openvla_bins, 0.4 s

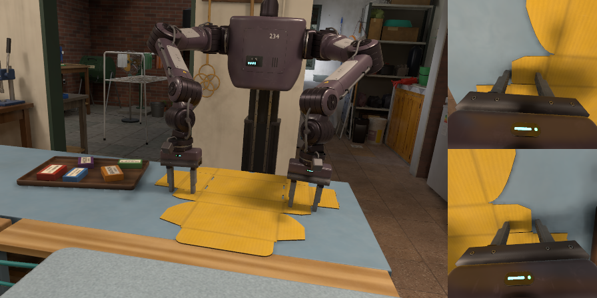R -122 116 1017, 0 97 25, -98 -5 20, 55. L 217 153 953, -11 96 27, -97 -16 17, 55. Base. Camera 1200, 6 -96 -26

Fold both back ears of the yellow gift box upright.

137 126 125 128 128 128 127 120 125 129 128 128 128 127 128 128 128
